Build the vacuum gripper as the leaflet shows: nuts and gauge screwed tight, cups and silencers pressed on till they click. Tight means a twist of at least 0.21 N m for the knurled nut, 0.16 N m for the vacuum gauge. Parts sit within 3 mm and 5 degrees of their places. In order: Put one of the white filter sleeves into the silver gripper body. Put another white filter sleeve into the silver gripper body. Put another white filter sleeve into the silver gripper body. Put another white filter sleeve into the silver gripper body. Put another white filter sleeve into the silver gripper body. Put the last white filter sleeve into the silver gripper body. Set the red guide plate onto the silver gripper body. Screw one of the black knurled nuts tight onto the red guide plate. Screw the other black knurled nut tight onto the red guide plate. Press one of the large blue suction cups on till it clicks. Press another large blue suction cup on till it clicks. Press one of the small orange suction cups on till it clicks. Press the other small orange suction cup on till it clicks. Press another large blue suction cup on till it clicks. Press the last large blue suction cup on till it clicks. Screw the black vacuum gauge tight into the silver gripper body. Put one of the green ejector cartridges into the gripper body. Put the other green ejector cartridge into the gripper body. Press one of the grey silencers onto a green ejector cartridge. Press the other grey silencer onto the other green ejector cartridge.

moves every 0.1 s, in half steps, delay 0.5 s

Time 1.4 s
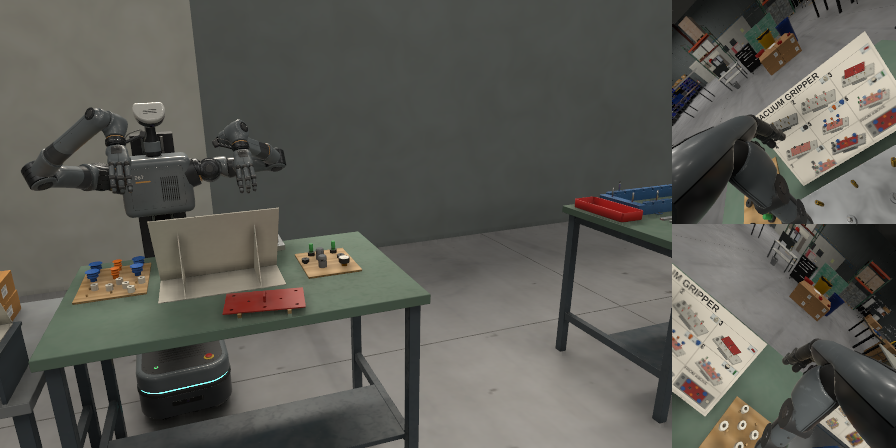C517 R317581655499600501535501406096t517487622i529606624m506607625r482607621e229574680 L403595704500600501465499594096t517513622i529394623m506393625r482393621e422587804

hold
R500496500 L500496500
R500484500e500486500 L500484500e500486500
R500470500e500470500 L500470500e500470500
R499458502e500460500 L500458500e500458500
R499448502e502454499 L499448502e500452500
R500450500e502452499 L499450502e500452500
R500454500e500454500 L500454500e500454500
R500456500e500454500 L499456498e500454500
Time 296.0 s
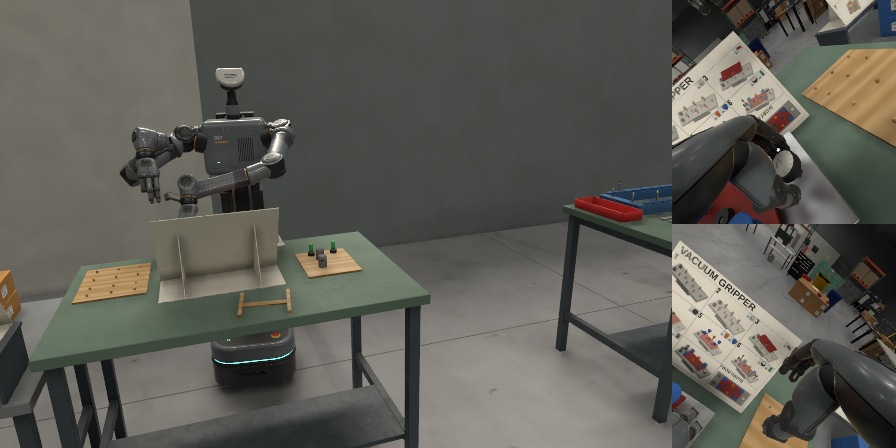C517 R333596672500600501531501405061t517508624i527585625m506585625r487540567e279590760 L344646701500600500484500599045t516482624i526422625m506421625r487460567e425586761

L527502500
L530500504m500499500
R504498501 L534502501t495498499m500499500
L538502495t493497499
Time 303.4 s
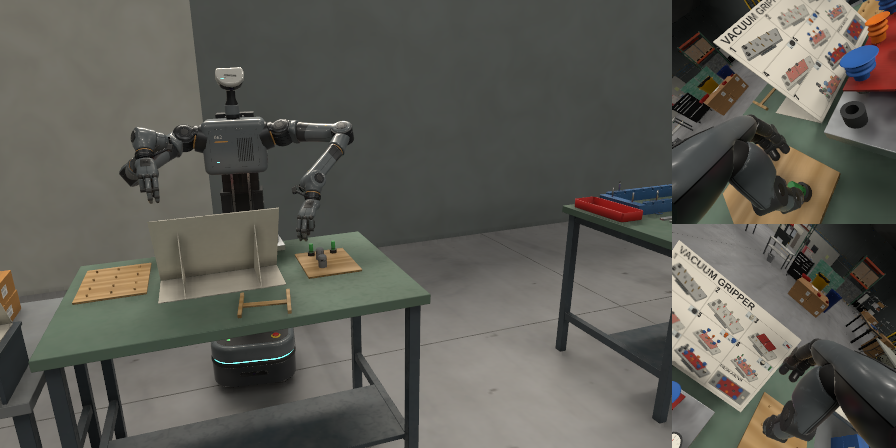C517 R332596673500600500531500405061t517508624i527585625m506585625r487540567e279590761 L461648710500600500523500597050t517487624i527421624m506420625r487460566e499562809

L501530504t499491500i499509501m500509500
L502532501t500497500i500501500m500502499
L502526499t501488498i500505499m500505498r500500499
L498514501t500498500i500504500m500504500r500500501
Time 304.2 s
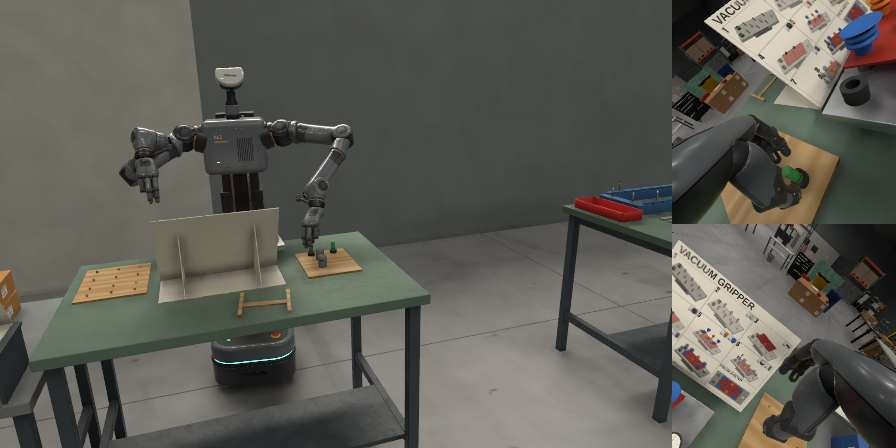C517 R332596672500600501531500405061t517508624i527585625m506585625r487540567e279590761 L463657711501600500522500597039t517481624i526426625m506425624r487460566e498567808

Lt500497500i500504500m500504500r500500499
Lt500500501m500503501r500500501
Lt499503502i500501501m500502501
Lt500499501i500503501m500504501
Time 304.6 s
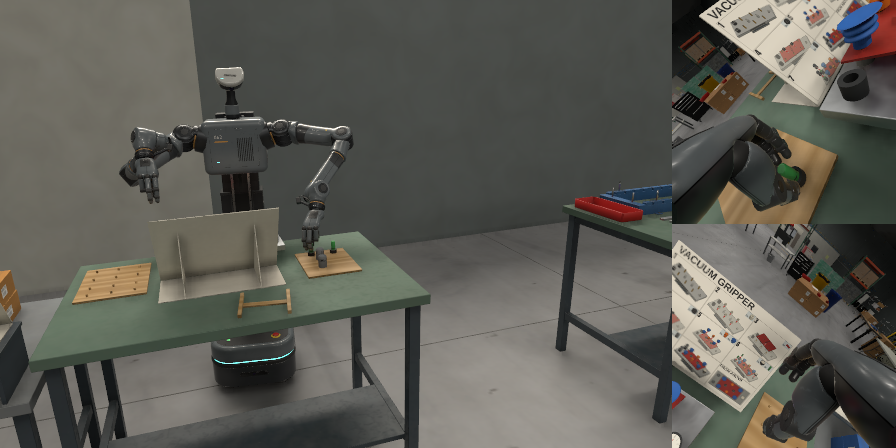C517 R332596673500600501531500405061t517508624i527585625m506585625r487540567e279590761 L463658711501600500522500597030t517477624i526430625m506430624r487460567e498567808

Lt500497500i500504500m500504500
Lt500496500i500505500m500505500
Lt500496500i499506500m500505500
Lt500496500m500505500
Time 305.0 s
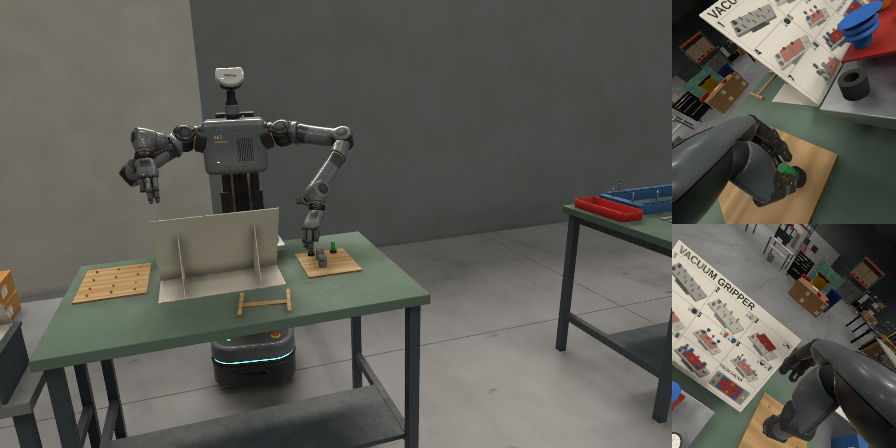C517 R332596672500600501531500405061t517508624i527585625m506585625r487540567e279590761 L463658711501600500522500597020t517471623i525435624m506434624r487460566e498567808

Lt500501500i499505500m500502500
Lt500495499i500503499m500502499r500500499
Lt501488496i500505497m500504497r500500497
Lt502482494i500506497m500506497
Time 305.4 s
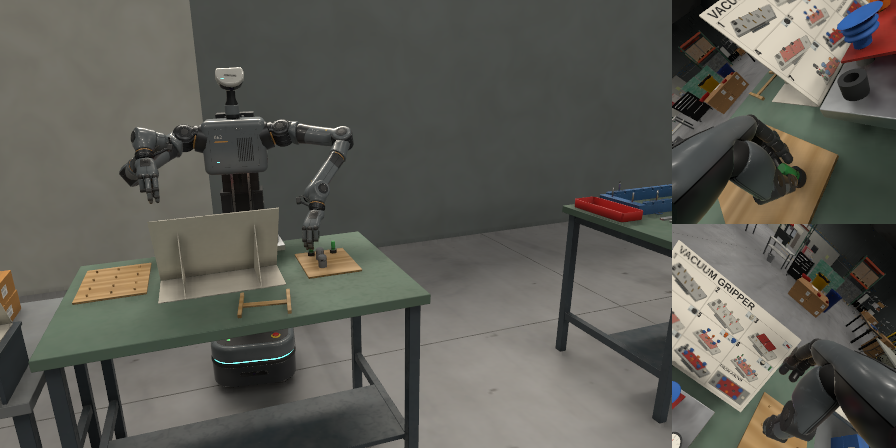C517 R332596672500600501531500405061t517508624i527585625m506585625r487540567e279590761 L463658711501600500522500597012t517468623i525440625m506439624r487460567e498567808

Lt502486496i500505498r500500497
Li499506498r500500497
Lm500507497r500500497
Lt501488496i499507498r500500497
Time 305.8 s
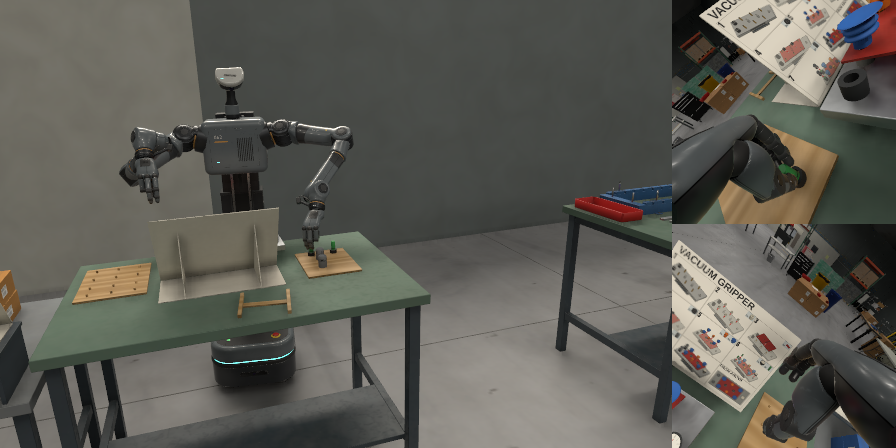C517 R332596673500600501531500405061t517508624i527585625m506585625r487540567e279590761 L463658711501600500522500597009t517468624i524443625m506442625r487460566e498567808

hold
L500488500t501487496r500500497
L500468500i499508497
L491446505t501486495r500499498
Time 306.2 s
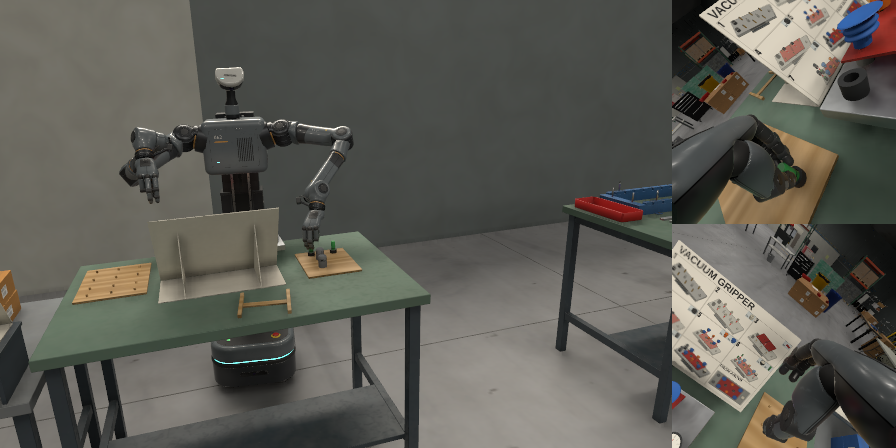C517 R332596673500600501531500405061t517508624i527585625m506585625r487540567e279590761 L463658711501600500522500597007t517465623i524442624m506441624r487460562e498567808

L475432515500504500500m500508497r500499498
L454434528500508500500
L433446540500512500500
L420458548500514500500t502486495r500498499
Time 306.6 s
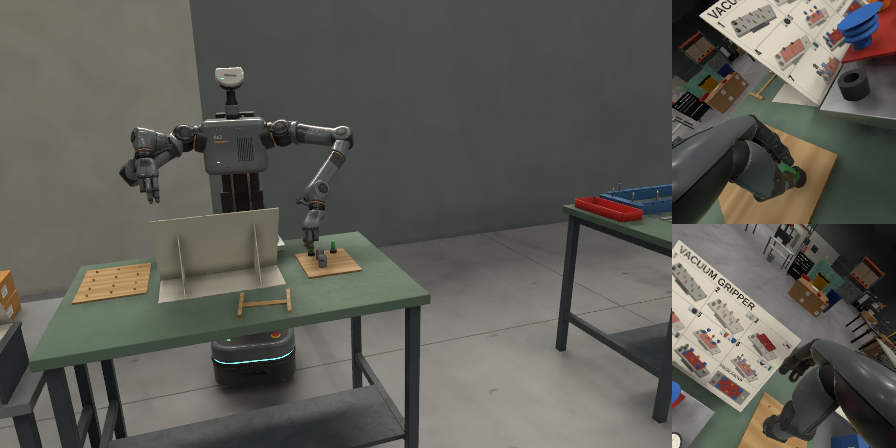C517 R333596672500600501531501405061t517508624i527585625m506585625r487540567e279590761 L463656710500600500522500597007t517465623i524443625m506441624r487460559e499565808

L416462549501514502500
L416462549502514501500
L416462549502514499500
L420464546500514500500
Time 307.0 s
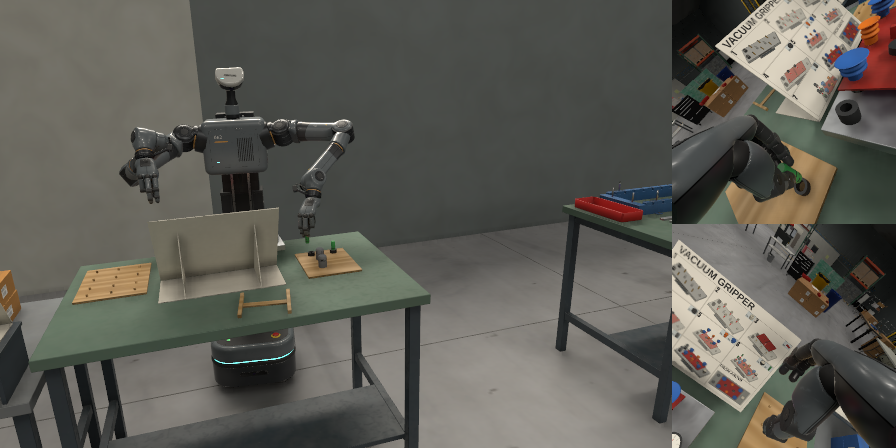C517 R332596672500600501531501405061t517508624i527585625m506585625r487540567e279590761 L458644714500600500525500597007t517465623i524443624m506442624r487459557e500559812

L427470542501512502500e498492492
L442488536501510502500
L457512525500508500500
L473530516
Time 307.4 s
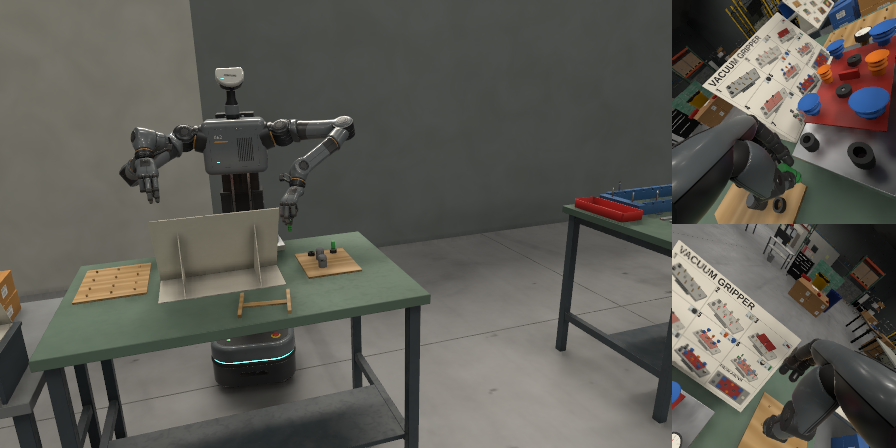C517 R332596673500600501531501405061t517508624i527585625m506585625r487540567e279590761 L440635724500600499535500594007t517465623i524443624m506442625r486457556e500556815

L489534505
L500526500
L500512500
hold
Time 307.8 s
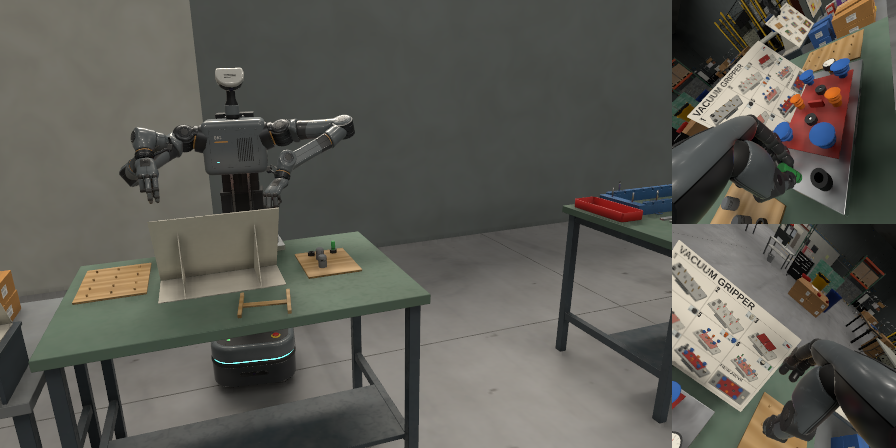C517 R332596673500600501531500405061t517508624i527585625m506585625r487540567e279590761 L424629733500600499543501590007t517465623i524443624m506442625r486457556e500555813

hold
hold
L500502500
L500506500
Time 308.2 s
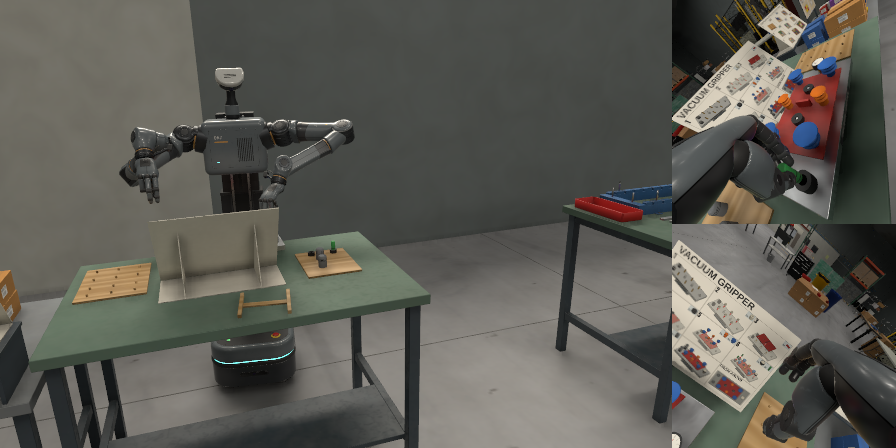C517 R332596672500600501531501405061t517508624i527585625m506585625r487540567e279590761 L421635735500600499545501589007t517465623i524443624m506442625r486457556e500560811

L500508500
L498510501
L499510502
L501512502
L500512500
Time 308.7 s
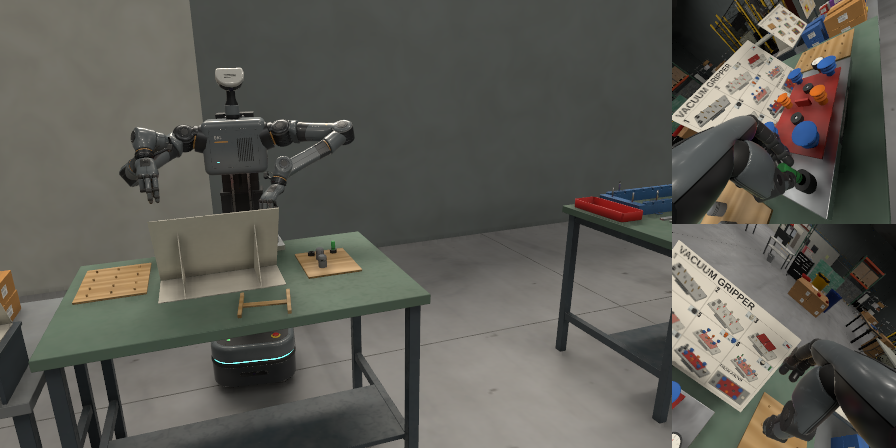C517 R332596672500600501531500405061t517508624i527585625m506585625r487540567e279590761 L421636735500600499545501589007t517465623i524443624m506442625r486457556e500561811

L500510500
L500510500
L500510500
L500510500
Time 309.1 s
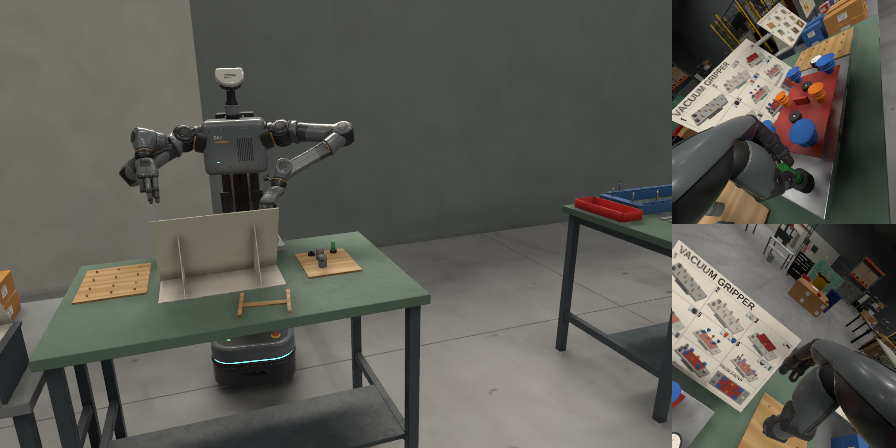C517 R332596672500600501531500405061t517508624i527585625m506585625r487540567e279590761 L421638735500600499545501589007t517465623i524443624m506442625r486457556e500562811

L500512500
L500512500
L500510500
L500510500
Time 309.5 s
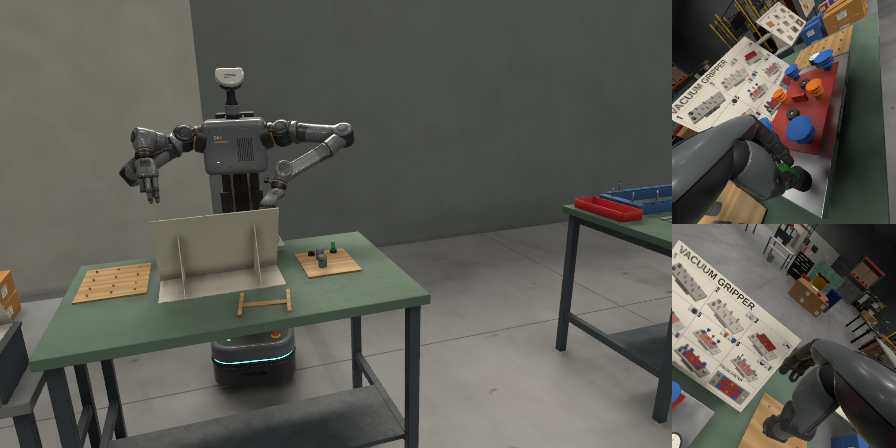C517 R332596672500600501531500405061t517508624i527585625m506585625r487540567e279590761 L421640735500600499545501589007t517465623i524443624m506442625r486457556e499564810

L500510500
hold
L501504502
L500500500
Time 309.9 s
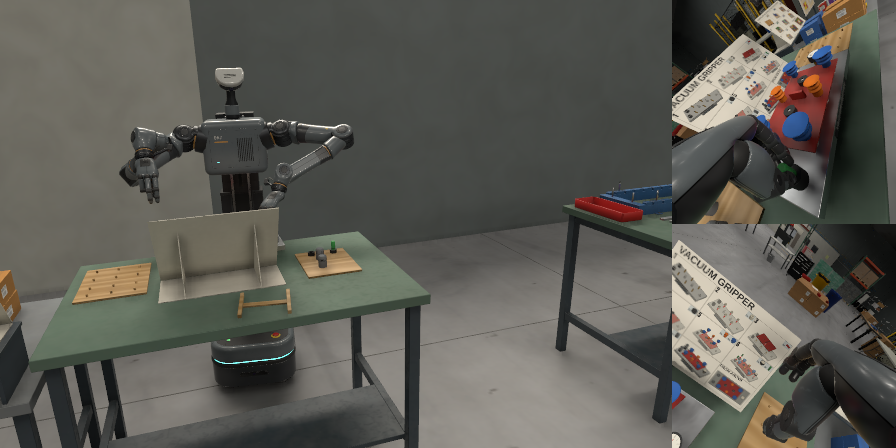C517 R332596672500600501531500405061t517508624i527585625m506585625r487540567e279590761 L421643735500600499545501589007t517465623i524443624m506442625r486457556e499566810

hold
hold
hold
hold
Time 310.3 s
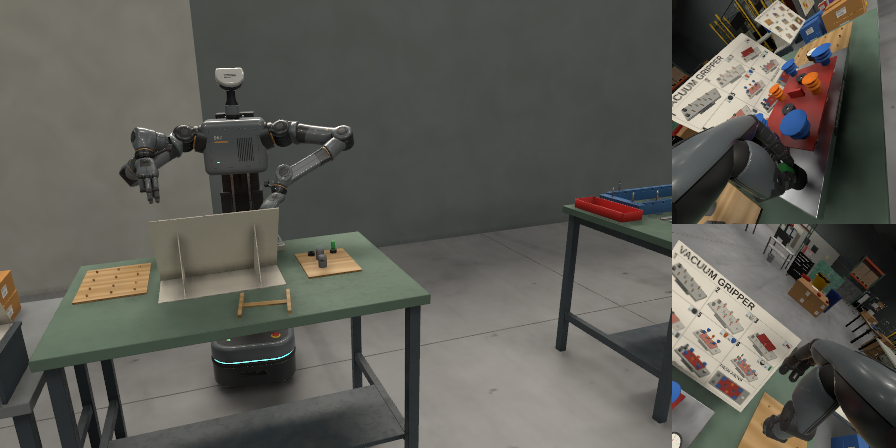C517 R332596673500600500531500405061t517508624i527585625m506585625r487540567e279590761 L421644735500600499545501589006t517465623i524443624m506442624r486457556e499567810

hold
L502500501t501492498i500504499m500504498
L502498501t500499500i500501500m500501500
L500496500t500501500i500499500m500499500
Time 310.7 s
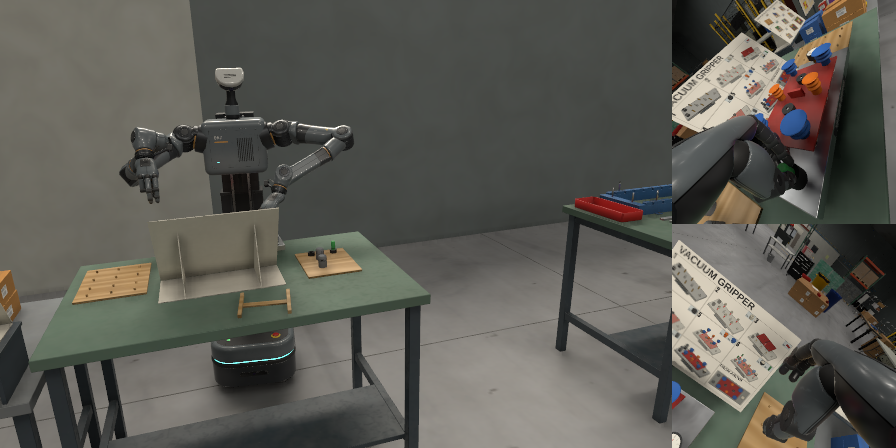C517 R332596672500600501531501405061t517508624i527585625m506585625r487540567e279590761 L421644735500600499545501589007t517465623i524443624m506442624r486457556e499567810

Lt500501500i500498500m500498500
L500496500t500502500i500498500m500498500
Lt500502500i500497500m500497500
L500496500t500508500i501490500m500491500r500501503
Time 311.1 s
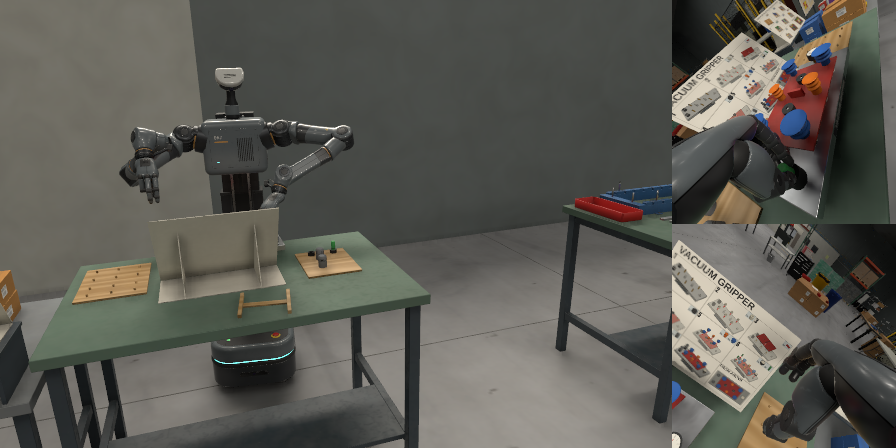C517 R332596672500600501531500405061t517508624i527585625m506585625r487540567e279590761 L421644735500600499545501589007t517466623i524443625m506442625r486457556e499566810

L500494500t500508500i501490500m500491500r500503506
L500476500t500506500r500502507
L504458499r500502507
L521450494500496500500
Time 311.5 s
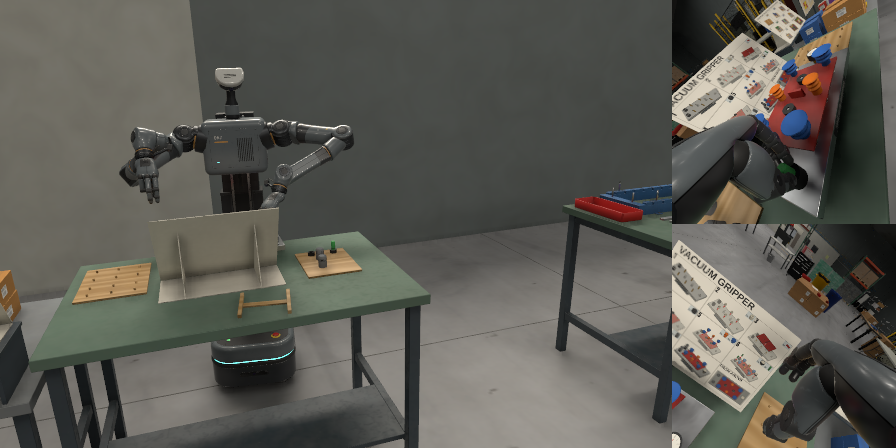C517 R332596672500600501531500405061t517508624i527585625m506585625r487540567e279590761 L421643735500600499545501589012t517468623i525441625m506439625r486457556e499566810

L545456489502492499500r500500503
L572482481502486501500
L590512474500482500500r500500501
L600526471500482500500
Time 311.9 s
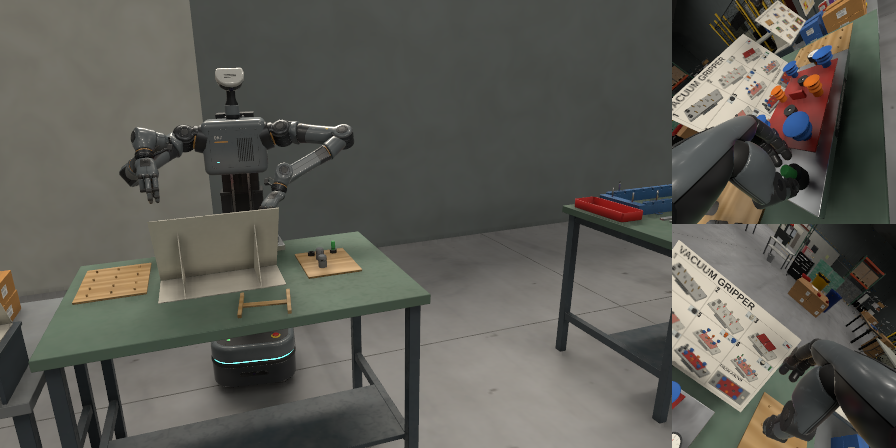C517 R332596672500600501531501405061t517508624i527585625m506585625r487540567e279590761 L421640735500600499545501589029t517475623i526431625m506430625r487459562e500563811

L600528471500482500500
L598528472500480500500
L595528475500480500500
L595528475500482500500
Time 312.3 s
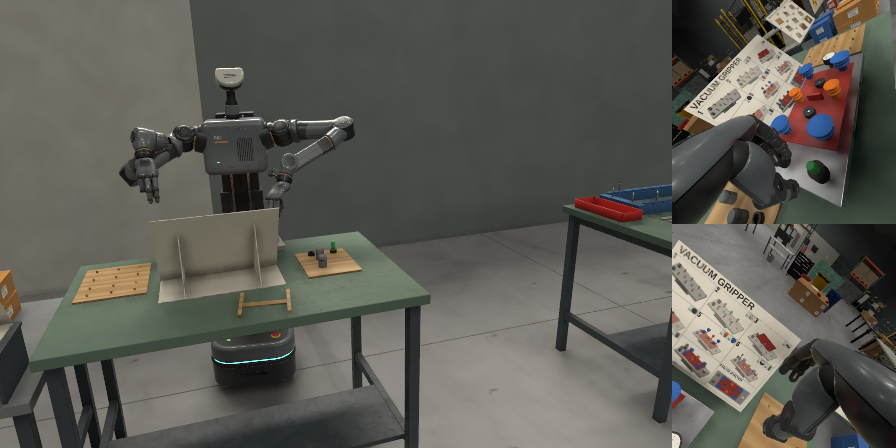C517 R332596673500600500531500405061t517508624i527585625m506585625r487540567e279590761 L433634732500600500538500593029t516476623i526430625m506430625r487460566e501555818

L596528472500482500500
L586524475500482500500
L579522477499484498500e500500492
L565520481499488498500e499504488
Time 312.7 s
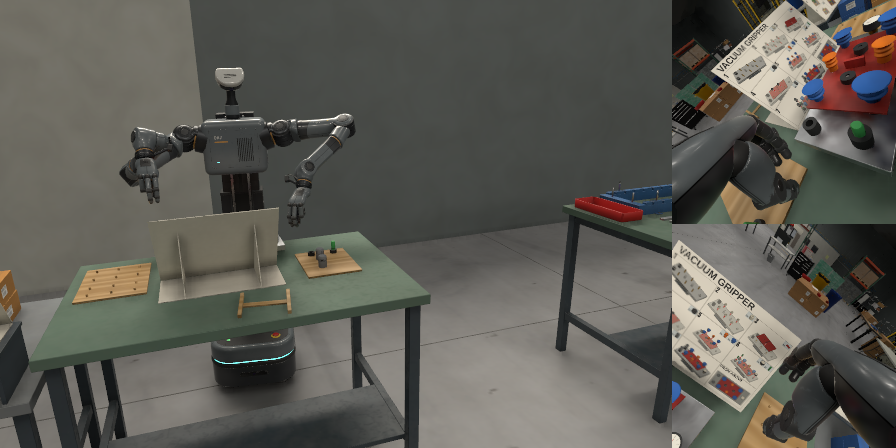C517 R332596672500600501531500405061t517508624i527585625m506585625r487540567e279590761 L454640726499600500524500597029t516476623i526430625m506430625r487460566e501555821

L554518484499490498500
L537522491500492500500
L523520493
L512514497500498500500
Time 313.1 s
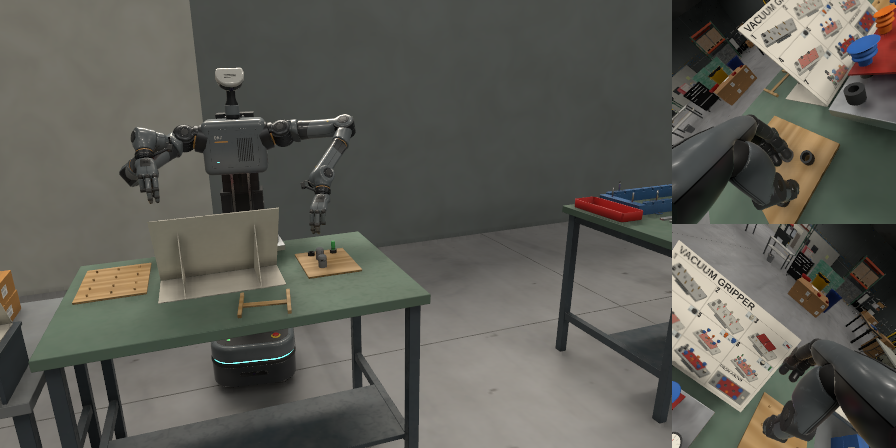C517 R333596672500600501531500405061t517508624i527585625m506585625r487540567e279590761 L474646720499600501511500599029t516476623i526430625m506430625r487460566e501556820

hold
hold
hold
L498512499499500498500
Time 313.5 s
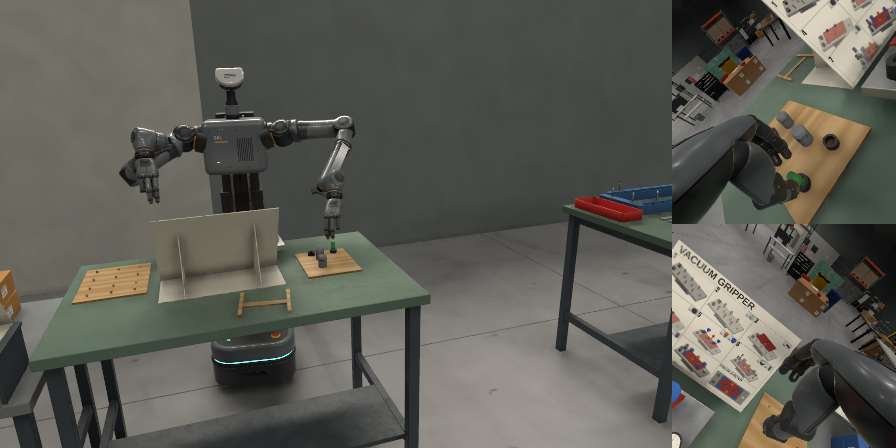C517 R332596672500600501531500405061t517508624i527585625m506585625r487540567e279590761 L484650717499600501504500600029t516476623i526430625m506430625r487460566e501558818

L496528499
L498532499
L499524498
L498514501
